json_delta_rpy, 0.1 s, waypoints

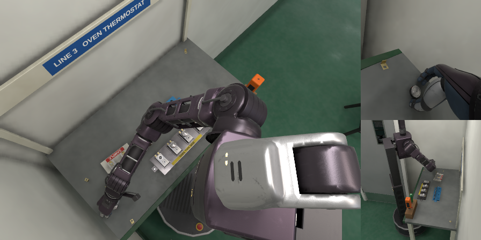R 376 141 842, 0 0 -100, 39 92 0, 42, tips 13 12 105, 20 67 105, 5 66 105, -8 34 55, -19 34 49. Base. Camera 186 53 1824, 1 -32 -95, -97 -23 6

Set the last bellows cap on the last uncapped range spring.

{"arm": {"position": {"x": 0.0, "y": 0.0, "z": -8.0}, "rotation": {"roll": 0.0, "pitch": 0.4, "yaw": 0.0}, "grip": 0.53, "thumb": {"thumb_x": 0.4, "thumb_y": -0.2, "thumb_z": 0.1}, "middle": {"middle_x": 0.0, "middle_y": 0.7, "middle_z": 0.6}, "ring": {"ring_x": 0.0, "ring_y": 0.0, "ring_z": 0.1}, "little": {"little_x": 0.3, "little_y": 0.4, "little_z": -1.5}}, "base": {"forward": 0.5, "left": -0.6, "turn_left": 0.0}}
